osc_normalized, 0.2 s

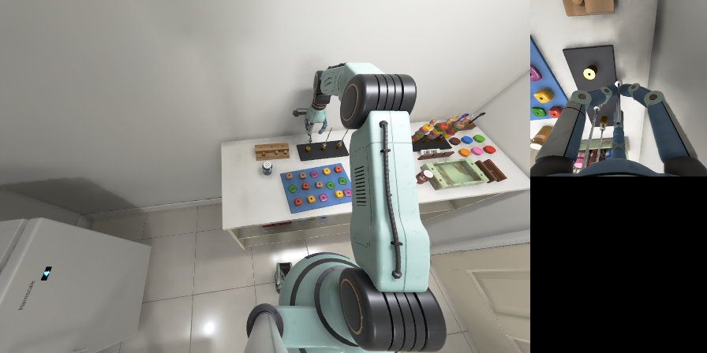R 646 -5 92, 0 -1 -100, 90 -44 0, 29, tips 0 -10 147, 9 5 147, -41 24 150. Base. Camera 35 211 731, 49 0 -87, 1 -100 0

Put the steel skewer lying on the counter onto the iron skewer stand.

[0.000, 0.000, 0.000, 0.000, 0.000, 0.000, 0.63, 0.000, 0.000, 0.000, 0.000, 0.000, 0.000, 0.011, -0.010, 0.006, 0.000, 0.000, 0.000]
